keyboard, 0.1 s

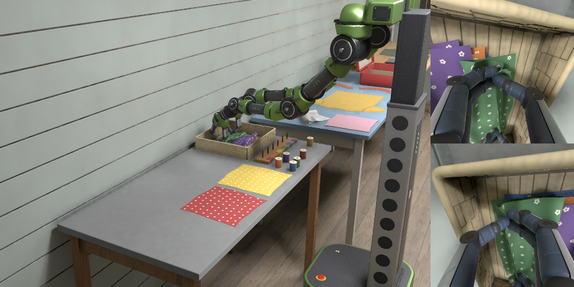R 76 860 2536, -20 97 10, 86 22 -47, 0, tips 0 3 142, 12 15 145, -12 15 145. L 1 859 2367, -20 97 11, -86 -23 47, 0, tips 0 -7 139, 12 -15 145, -12 -17 148. Base. Camera 897, 0 35 94, 100 1 0

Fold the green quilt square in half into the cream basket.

R> thumb 0 -1 1 index 0 1 1 L> thumb 0 18 9 index 0 -12 6 middle 0 -6 1
